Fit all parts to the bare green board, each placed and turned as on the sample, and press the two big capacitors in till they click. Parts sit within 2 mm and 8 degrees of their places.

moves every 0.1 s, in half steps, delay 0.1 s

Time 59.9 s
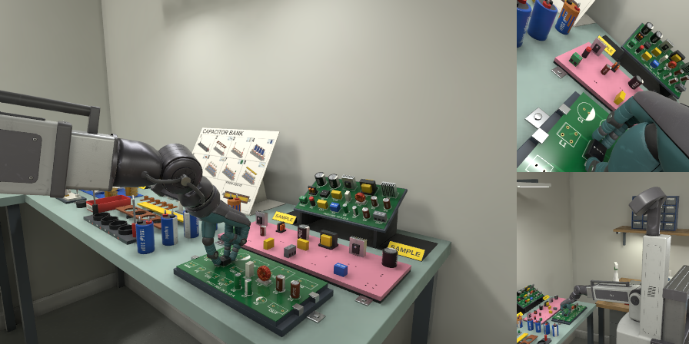C510 R483569407500600501565499576020t515529622i523565623m506565623r492528565l483531556e447514370

Rt500499500i500501500m500501500
Rt500497500i500503500m500503500
Rt500496500i500504500m500504499
Ri500504500m500504500r500500503l500500502
R501498502t500501501i500499500m500499500r499503512l499501514
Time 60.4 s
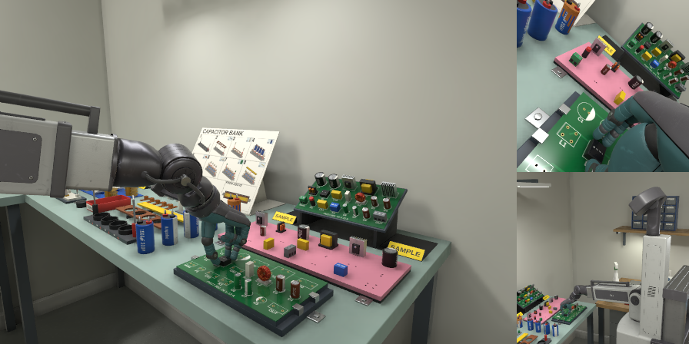C510 R483569407500600501565499576027t515526621i523569623m506569622r492528566l483531557e447514370

R501474504t500504500i500497500m500498500
R504452511t501508498i500494499m500496499r499502504l500501507
R509456543t500501500i500499500m500499500r500501502l500501504
R514472580t500502500i500498500m500499500l500501502
R519486601500502500500t500497501i500502500m500501500
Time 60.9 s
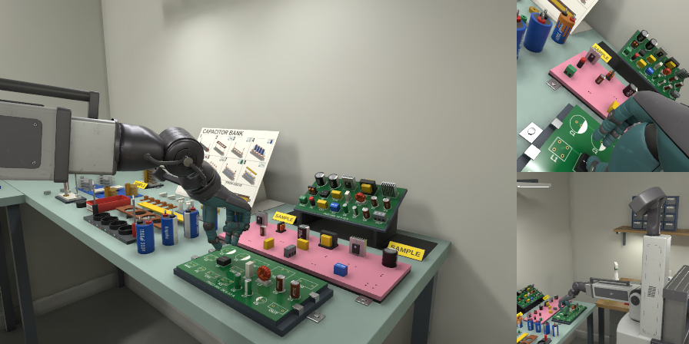C510 R484560417500600501565499576021t515530621i523565623m506566622r491531578l482532570e449507379

R520496608m500500501
R520500608500502500500t500498501
R520502608
R520502608501502502500
R518502604
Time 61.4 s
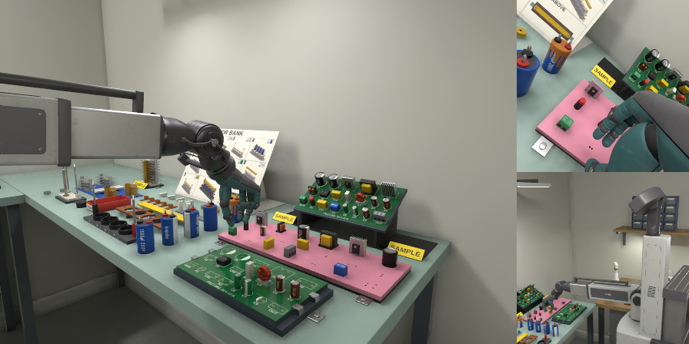C510 R489560444500600500566500575023t515528622i523567623m506566623r491531578l482532570e456507407

R513506584500502500500
R511510560
R506506530
R503502508
hold
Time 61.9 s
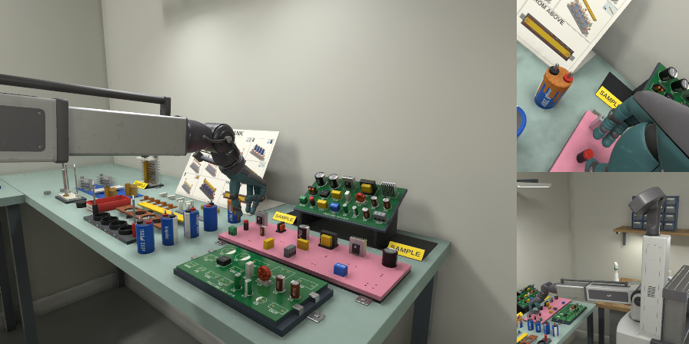C510 R492561461499600499567501574023t515528622i523567623m506566623r491531578l482532570e459508420

hold
hold
hold
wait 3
R503518497
R505538496
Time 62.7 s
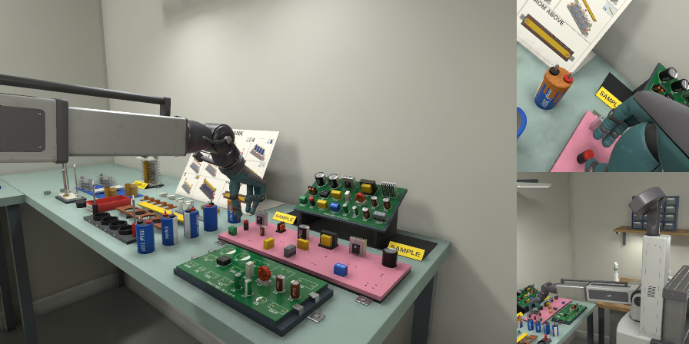C510 R492563461499600499567501574023t515528622i523567623m506566623r491531578l482532570e459509420

R504540499
R502530499
R501516497
hold
hold
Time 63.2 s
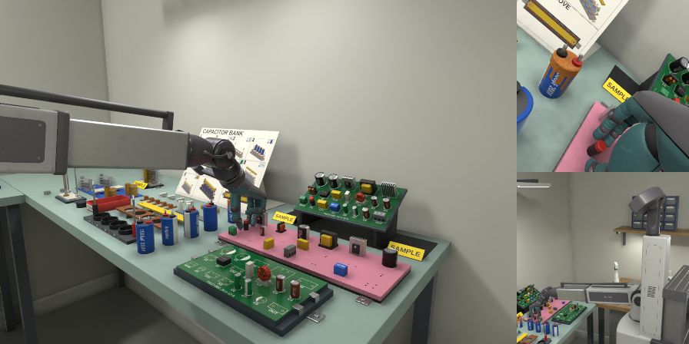C510 R492570460499600499567501574023t515528622i523567623m506566623r491531578l482532570e460515420

Rt500504500i500499501m500495500
Rt500506500i500495500m500494500
Rt500506500m500494500
Rt500505500i500494499m500496500
hold
Rt500502500
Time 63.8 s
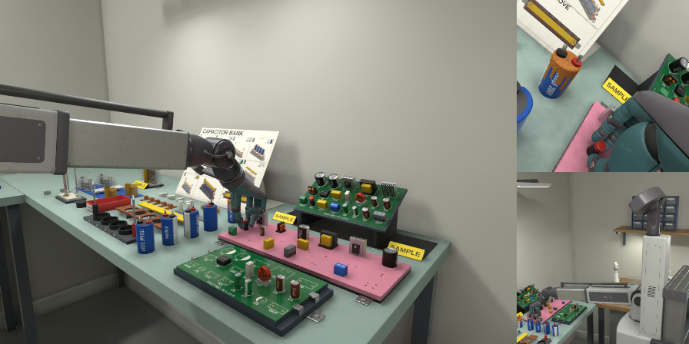C510 R492569460499600499567501574010t515535622i524561622m506559623r491531578l482532570e460515420

Rt500501499i500503500m500498499
Rt501508497i499499500m500495498r500500498l501500500
Rt501516494i499494499m499491496r500499496l501499496
Rt501514495
R500502500i499492498r500499496l502499496
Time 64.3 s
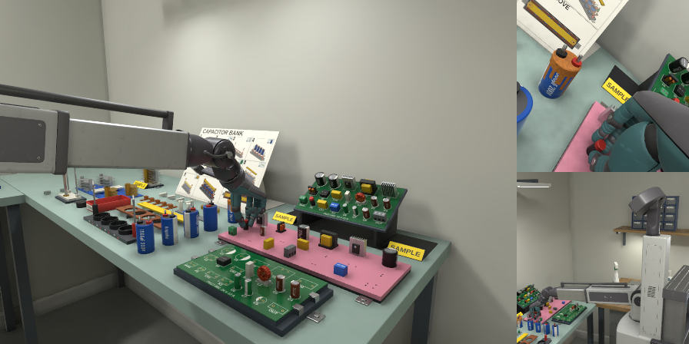C510 R492569460499600499567501574004t516539621i524562623m506555622r492531576l482532568e460515420

R500504500t501510496m500497499r500499496l502500496
Rt500508497i499493498m501499500r500499496l501500496
Rm501500500r500499496l501499496
Ri499492498m500499500r500499496l500499496
Rt500510496r500499496
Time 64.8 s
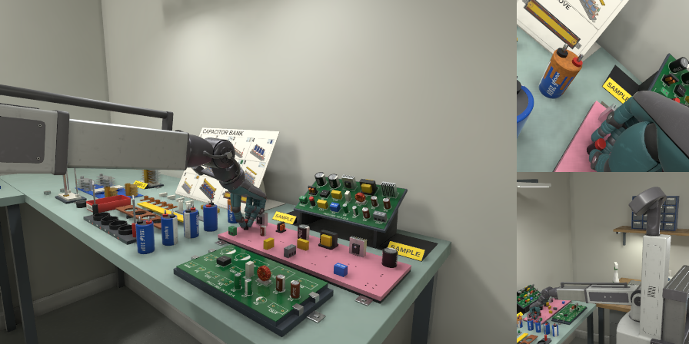C510 R492570460500600500567501574003t516539621i524562623m506553621r492529571l484531561e460515420

Rt500511496i498491498r500499496l500500498
R502494499t501510496m500498499r500500496l500501498
R502478499t501509496i498492498r500500496
R498464488500510500500t501513494i498490497m500497498
R490458465500526500500t501511495i498491497m500498499r500500497
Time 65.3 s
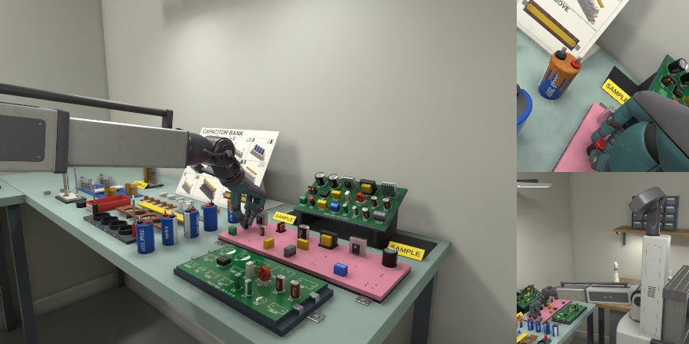C510 R492566460500600500568501574003t515539621i524561623m506553622r492528566l483531557e459512419

R481466441500542500500t501512495i498490497m500497499
R475484426500556500500t501513495i498489497
R472498417498564501500t502515494i498488497m500496499
R473502412498566501500t502517493i497487496m500495498
R473502412498566501500i497486496m500494497
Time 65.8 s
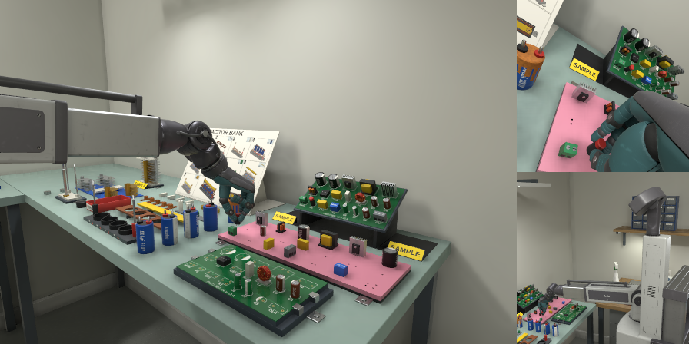C510 R485561442499600500594501534002t515540621i524561623m506553622r492528564l483531557e443508409

R473502414498566501500t502517492
R473502414498566501500m500495498
R473500412498566501500
R473500412498566501500
R473502414496566501500
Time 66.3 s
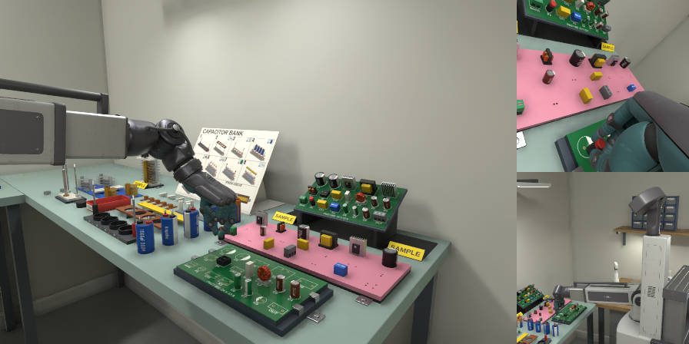C510 R477560415500600501594501466002t516540621i524561623m506552622r492528564l483531557e434507402

R476502421496560501500
R479500435498550501500
R486500456498534501500
R497502480496516501500
Rt501514494i498487496m500498499
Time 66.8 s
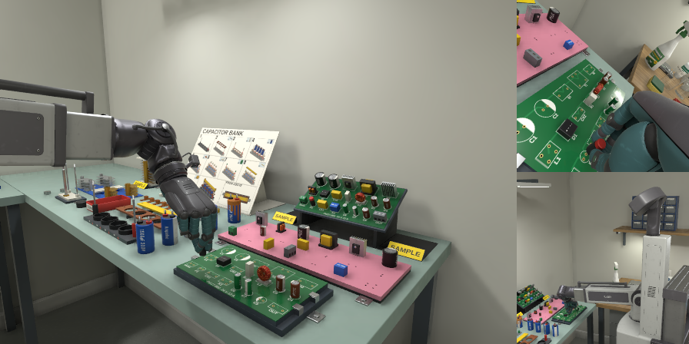C510 R472560401500600500575500434002t516540621i524561623m506552622r492528564l483531557e432507398

Rt500511496i498488497m500499500l501500500
hold
hold
R498518501496500495500t501513495i498490497m500499499
R496532501492502490500
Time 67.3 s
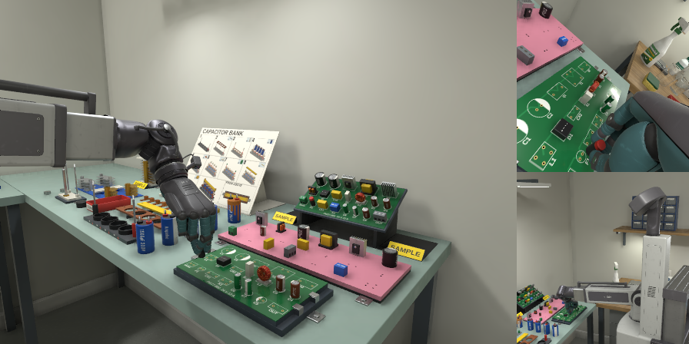C510 R472561401501600499574499433002t515539622i524560622m506552622r492528564l483531556e432509399

R498530501493502492500
R500520500
hold
Rt502514494i498489497
R503504501t502516493i498488496m500498499
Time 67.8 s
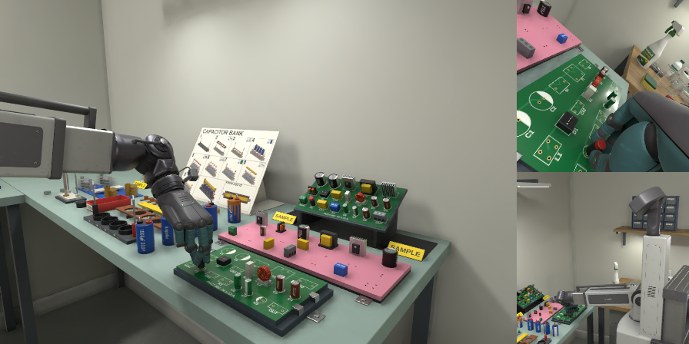C510 R471566401506600495573492433002t515539622i524560622m506553622r492528564l483531556e430514401

Rt502518492i497487496m500497499
Ri497486495m500496498
R502498499
R502496499i497485495
R502496499t502514494i497487496m500498499
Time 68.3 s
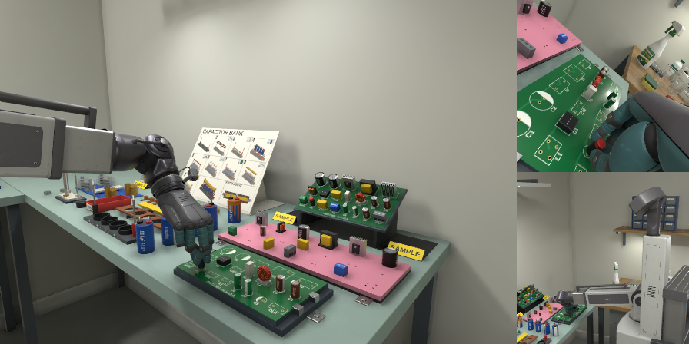C510 R471566401505600495573493433002t515540621i524561622m506553622r492528564l483531556e430513401

Rt502511496i497488497m500500501
hold
Rm500499500
R503500501500498500500i498489497
R503502501501490502500
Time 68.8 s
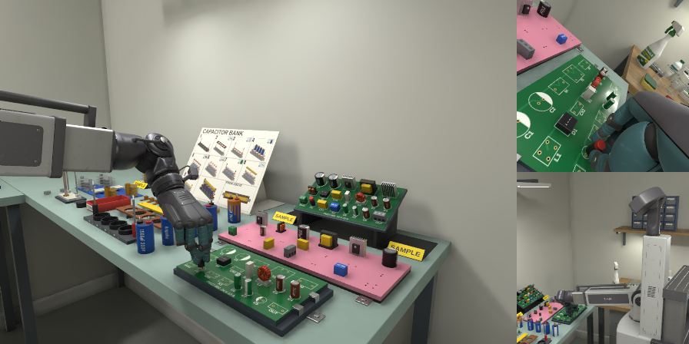C510 R471566401505600495574493433003t515539622i523560622m506552622r492528564l483531556e430513400

R504502499501482504500
R504504499501480502500
R502504499500484500500
R502502499500506500500
R503500501500530500500
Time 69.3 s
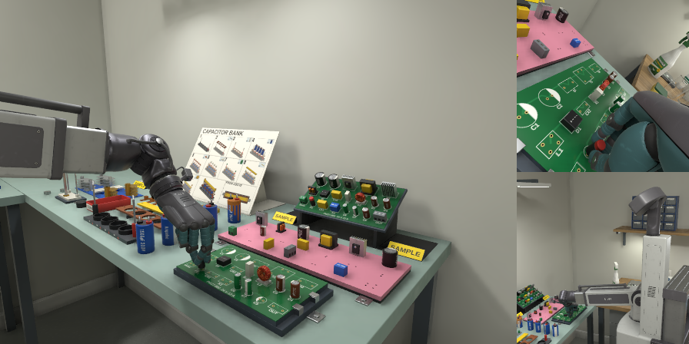C510 R471566401504600496582494443003t515539622i523560622m506552622r492528564l483531556e429513398

R503502503500540500500
R503502501500534500500t501514494m500501500
R502500499500506500500t502516493i498488496m500500499
R502502499500478500500t501513495i498490497m500501500
R501502497500478500500i498489497
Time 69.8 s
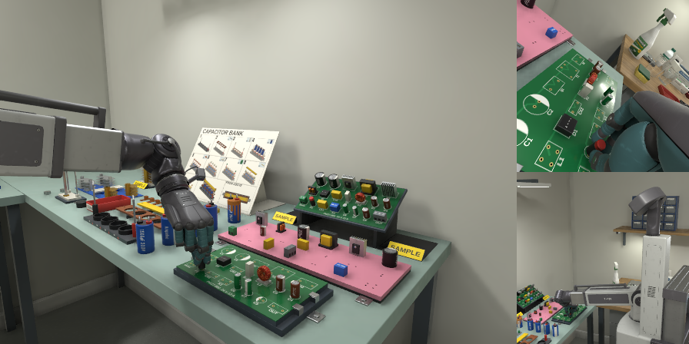C510 R472567401504600495571494430002t515540621i524561623m506553622r492528564l483531556e432514401

R502500499t501511496i498488497
Rm500499500
hold
Rt501509497i498492498
R502502499t501503499i499498500r500500499
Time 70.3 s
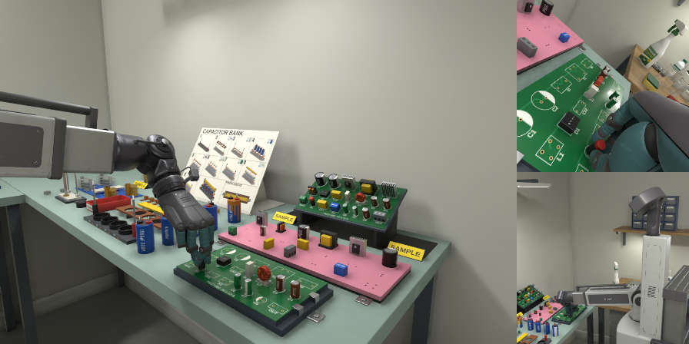C510 R472567401504600496574494433003t515539622i524560622m506553622r492528564l483531556e431514400

R502506499t500500499i500501500m500501500r500500499
Ri500501500m500502500r499500500
Rt500499500i500501500r499500500
Rm500503500r500500499
Rt500497500i500502500m500505500r501500500
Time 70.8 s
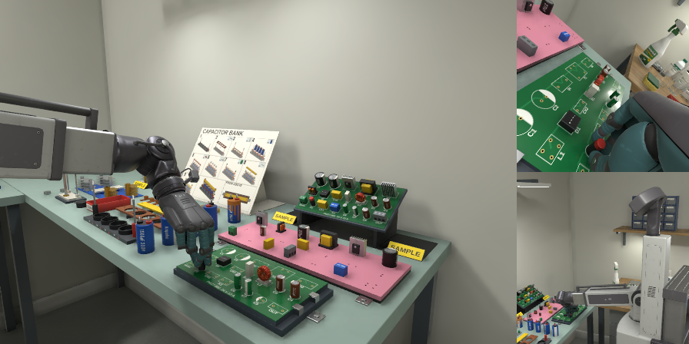C510 R471567401504600496574494433006t515537622i524563623m506554622r492528565l483531556e431514400

Rt500493500i500506500m500512501r500500503l500499504
Ri500506500m500511501r500499505l499500505
Ri500503500m500506501r499502508l499501510
R502496499i500499500r499501506
R502474499t500496500i500502500m500503500l500500503
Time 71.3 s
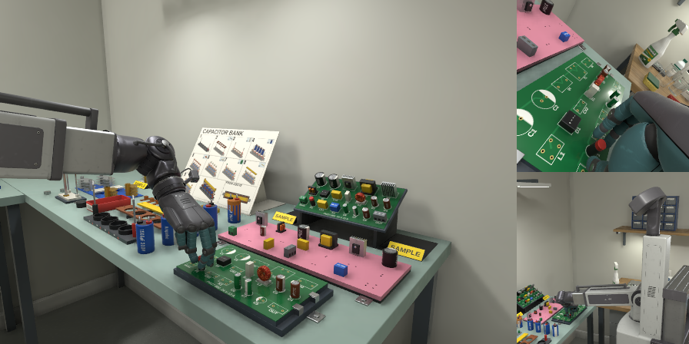C510 R472567401504600496574494433021t515531622i524569623m506566623r492529572l482531564e431514400

R500450500t500493500i500506500m500506500r500501503l500500504
R500434500t500490500i500509500m500509500l500501504
R503426501t500489500i500510500m500510500r500501502l500501504
R502430499t500490500i500509500m500509500r500501502
R502442499i500505500l500501502
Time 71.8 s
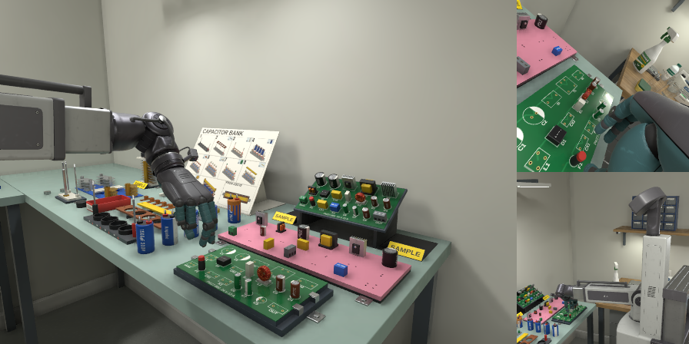C510 R471551401504600496574494433043t515519622i524579623m506577623r492530577l482532569e430500400

R502468499i500501500
hold
R503500501
hold
hold
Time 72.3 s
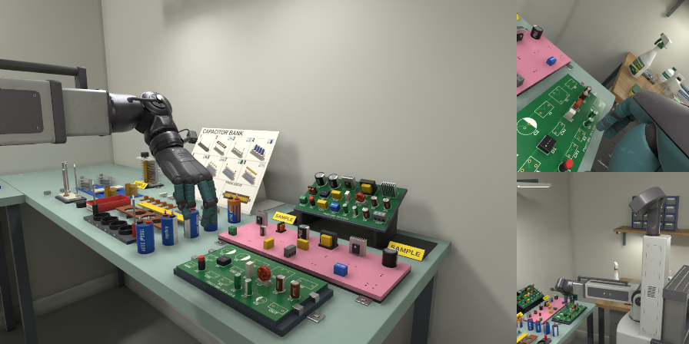C510 R471545401504600496574494433051t515514622i524581623m506581623r492531578l482532570e430496400

hold
B501503500
B506511500
B512523500
B517534500
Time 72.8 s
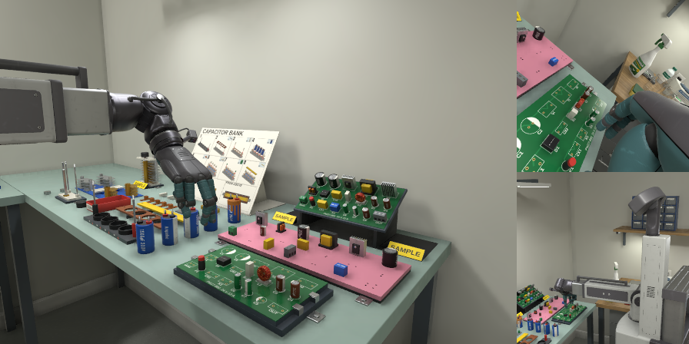C510 R470545406504600496574494433051t515514622i524581623m506581623r492531578l482533570e429496406

B522543500
B525549500
B527553501
B527554501
R502500499 B526552500
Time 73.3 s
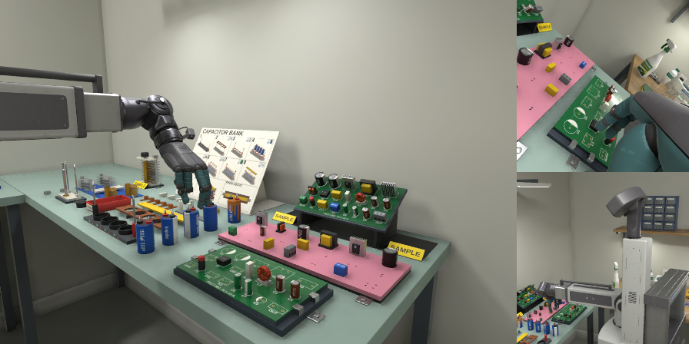C510 R462545440504600496574494433051t515514622i524581623m506581623r492531578l482533570e422496435

B523546500
B520538500
B515529500
B509518500
hold
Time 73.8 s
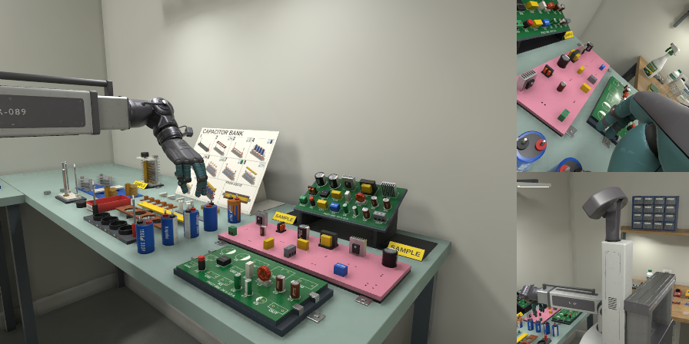C510 R457545458504600495574494433051t515514622i524581623m506581623r492531578l482533570e417496456

hold
hold
hold
hold
hold
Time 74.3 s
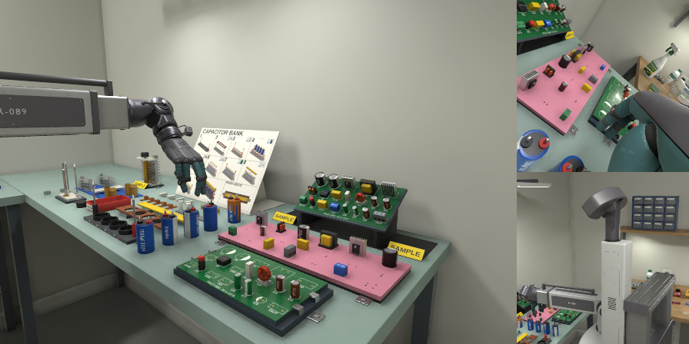C510 R457545457504600496574494433051t515514622i524581623m506581623r492531578l482533570e417496456

hold
R535500490
R572500481
R599500473503500501500
R616500469
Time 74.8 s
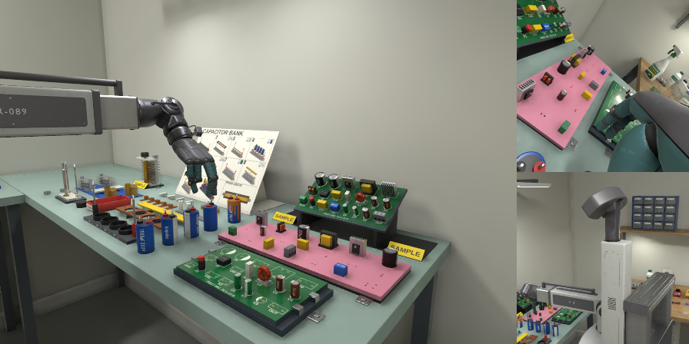C510 R470545454504600496574495433051t515514622i524581623m506581623r492531578l482533570e428496454

R624500466501500502500
R624500466501500502500
R624500466502500499500
R624500466502500499500
R624500466
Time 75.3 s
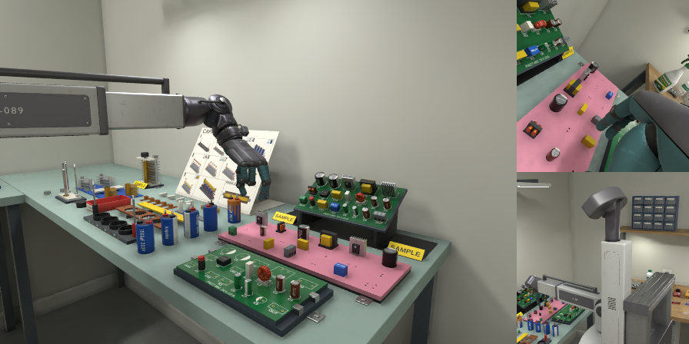C510 R504545444501600498574498433051t515514622i524581623m506581623r492531578l482533570e460495448

R624500466502500499500
R623500464
R619502466502500499500
R604520471
R586540478502500499500
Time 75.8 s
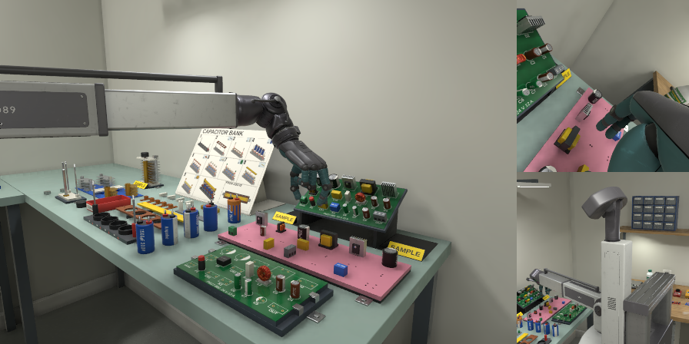C510 R536547436500600499574499433051t515514622i524581623m506581623r492531578l482533570e491496441

R550556486
R518560496500500500500
R502538499
R498512501
hold
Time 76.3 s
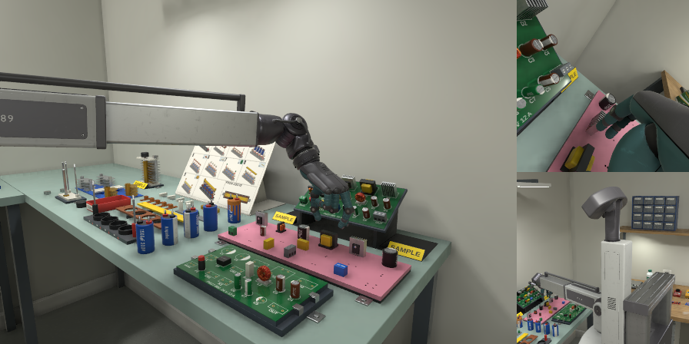C510 R543558434500600500574500433051t515514622i524581623m506581623r492531578l482533570e497506439

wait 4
R501500502
hold
hold
hold
R500520500
R498538501
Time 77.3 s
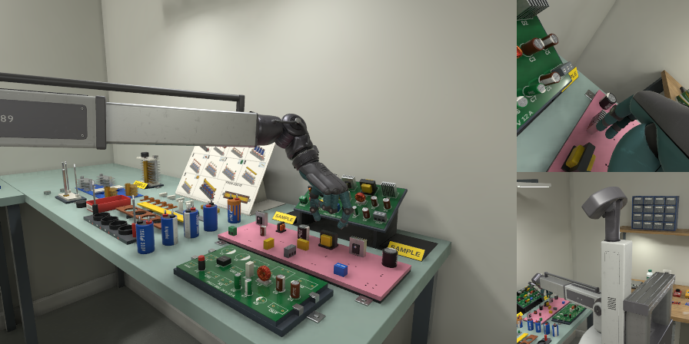C510 R542560434500600500574500433051t515514622i524581623m506581623r492531578l482533570e497507440

R498540501
R500530500
R500518500
hold
hold
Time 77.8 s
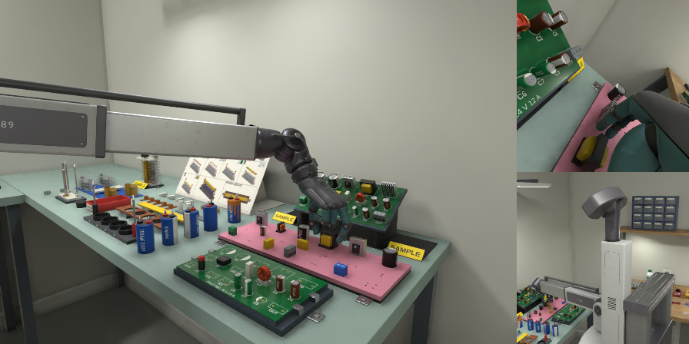C510 R542567434500600500574500433051t515514622i524581623m506581623r492531578l482533570e497513440

Rt500501500i500501500m500498500
Rt500504500i500498500m500495500
Ri500494500m500495500
Ri500491500m500495500
Ri500496500m500496500
Rt500501500i500498500
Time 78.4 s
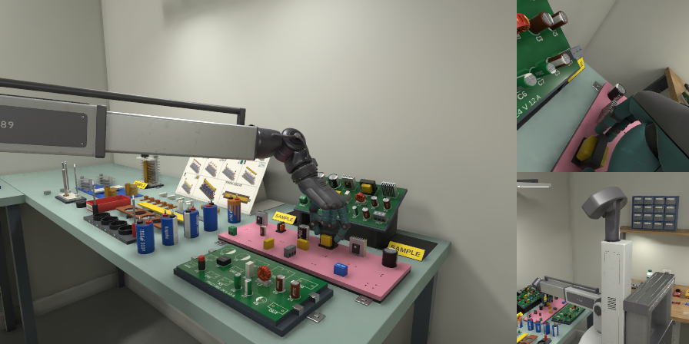C510 R542566434500600500574500433041t515518622i524574623m506574623r492531578l482533570e497513440

Rt500502500i500498500
Rt500503500
Rt500501500i500497500m500498500
Rt500505499i499495499m500496499r500500498l501500499
Rt501510498i499493499m500494498r500499496l501499496
Rt501511498i499493499m500494498l502499496
Rt501512498i499492499m500494499r500499496l502499496
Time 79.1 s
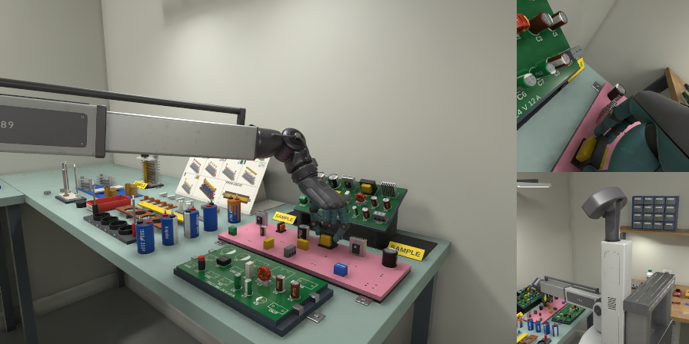C510 R542566434500600500574500433036t515521622i524571623m506571623r492531576l482532568e497513440

R500502500r500499496l502500496
R500504500t501510498r500499496l501499496
Rt500507498i500494499m500496498r500499496l501499496
Rt500505499i500495499m500497499r500499496l500500497
Rt500503499i500496499r500499496
Rt500505499r500500497l500500501
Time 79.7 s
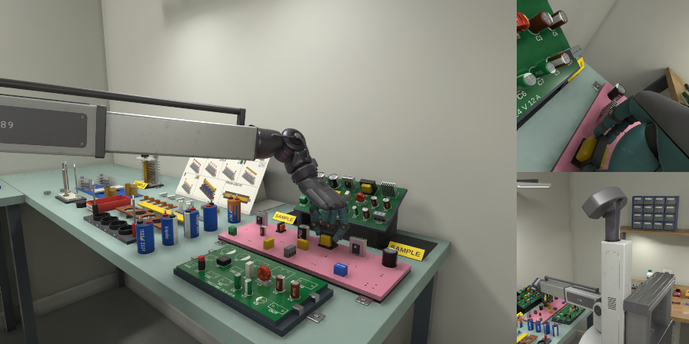C510 R542567434500600500574500433036t515521621i524571623m506571623r492529569l483531560e497513440

R501500502t500509499i499493500m500495499l500500501
R501484502t501511498i499492499m500494498r500500497l500500499
R500466500t501512498m500493498
R500448500t501513497i499491498m500493498r500500496l501500498
R500442500
R500460500i498492499r500500497l501500499
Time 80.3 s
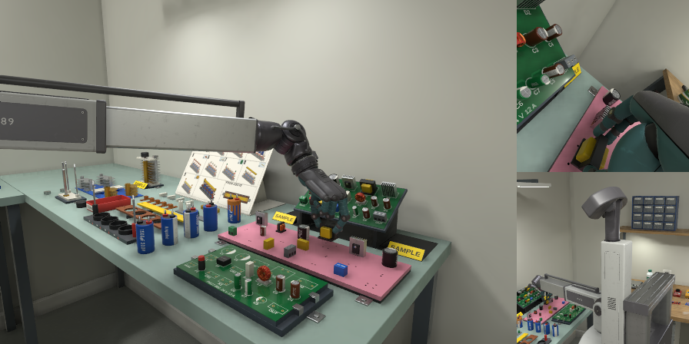C510 R542557434500600500574500433034t515521622i525570623m506570623r492529565l483531558e497504440

hold
R502498499
hold
R499500498500496500500
R492500490500476500500
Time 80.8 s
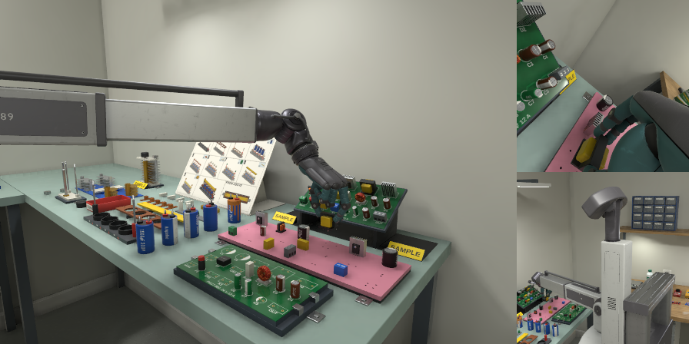C510 R542555434500600500574500433035t515521622i524570623m506570623r493528564l483531557e496503439

R484498480500452500500
R475498473500432500500
R471500468500418500500
R469498462500412500500
R471498461502410499500
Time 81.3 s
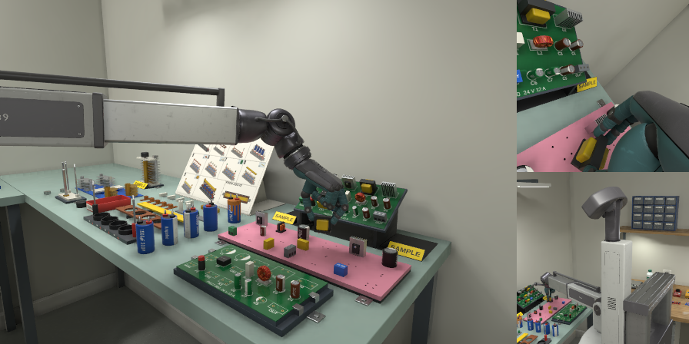C510 R536555427499600499599501485035t515521622i524570623m506570623r493528564l483531557e484503417

R472500463502410499500
R472500463502410499500
R470498464500410500500
R470498464501410502500
R470500464501410502500
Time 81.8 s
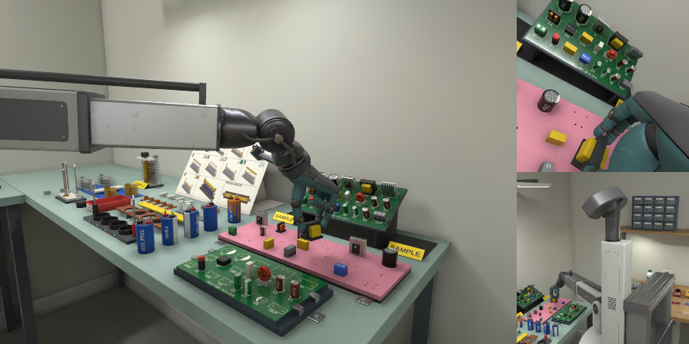C510 R527555416500600499570501571035t515521622i524570623m506570623r493528564l483531557e486503391

R473500465501410502500
R473500465501408502500
R471500466501408504500
R470500464501410504500
R470500464499410503500
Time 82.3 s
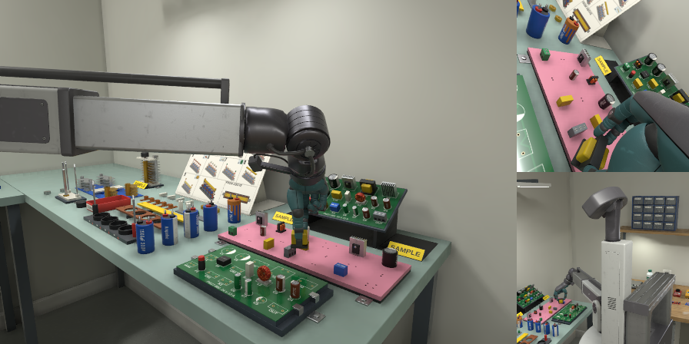C510 R520555407501600500500500600035t515521622i524570623m506570623r493528564l483531557e500503378

R470500464499410503500
R473500467499412504500
R478510474497428503500
R485518482497450503500
R492512490499472503500
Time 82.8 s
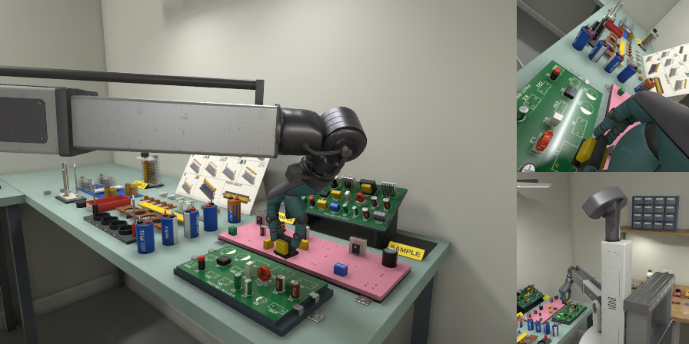C510 R512557398501600500429501570035t515521622i524570623m506570623r493528564l483531557e509505380

hold
hold
R499500503
hold
hold
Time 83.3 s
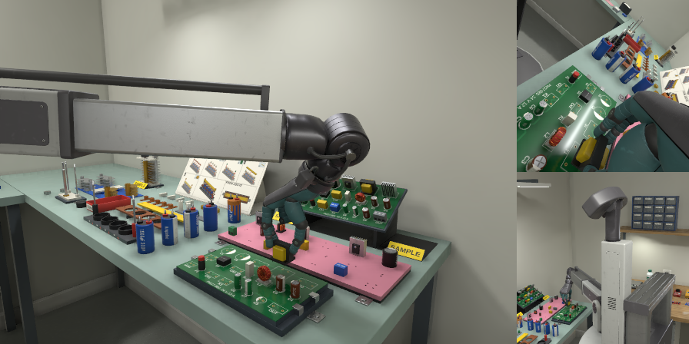C510 R512557397500600500426500567035t515521622i524570623m506570623r493528564l483531557e510505380

R499518504495500504500m500495499
R499536504493500505500
R499532504494500502500
R499518503
hold
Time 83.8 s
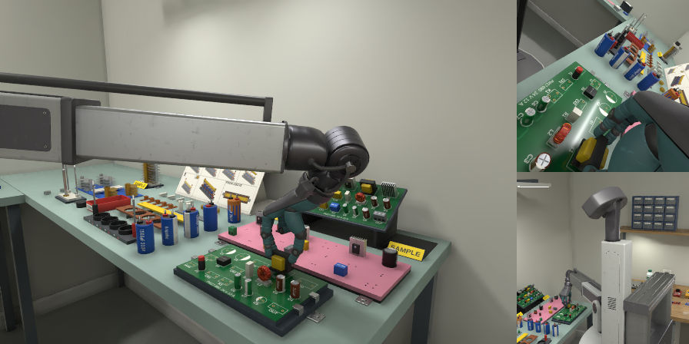C510 R511563398498600496426501567035t515521622i524571623m506571623r493528564l483531557e511511383

hold
hold
R501502502t501507499i500496500m500497500
R501504502t501500500i501500500m501500500r500500501
Rt500499500i500501500m500501500r500500501
